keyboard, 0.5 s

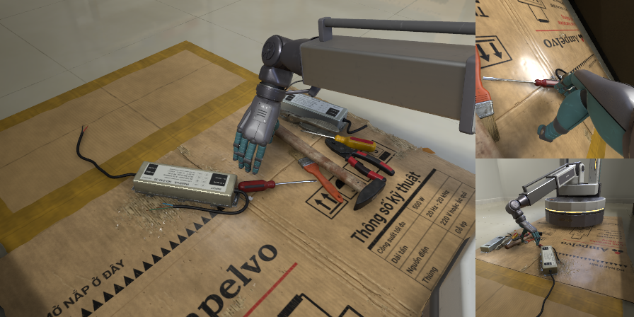R 53 593 651, -3 99 17, -42 14 -90, 84, tips 15 -2 122, 21 97 121, 4 98 123, -13 98 120, -28 97 101. Camera 655, 0 68 73, 100 0 0

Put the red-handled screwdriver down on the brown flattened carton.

> d3 r5 s42 k7 q14 l3 x33 thumb 0 13 0 index 0 -12 1 middle 0 -14 0 ring 0 -14 0 little 0 -7 2
